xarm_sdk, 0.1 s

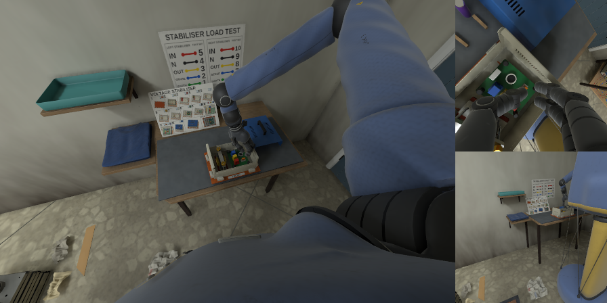R 592 -270 910, -12 -28 -95, -76 -59 27, 12, tips 0 -18 177, 15 16 178, -15 17 178. Base. Head -17 53. Camera 128 -28 1586, 58 -18 -80, -29 -96 0
arm.set_servo_cartesian([591.9, -270.3, 909.8, 164.0, -8.3, -50.0])
arm.set_gripper_position(67)
arm.move_thumb(0.0, -18.4, 177.1)
arm.move_index(15.2, 15.6, 177.7)
arm.move_middle(-15.2, 16.7, 177.6)
base.move(0.0, 0.0, 0.0)
head.move(-17.1, 52.7)

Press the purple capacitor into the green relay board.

arm.set_servo_cartesian([591.8, -270.1, 909.1, 163.7, -8.3, -50.0])
arm.set_gripper_position(68)
arm.move_thumb(0.0, -18.5, 176.9)
arm.move_index(15.2, 16.0, 177.8)
arm.move_middle(-15.2, 16.4, 177.6)
head.move(-17.2, 52.7)
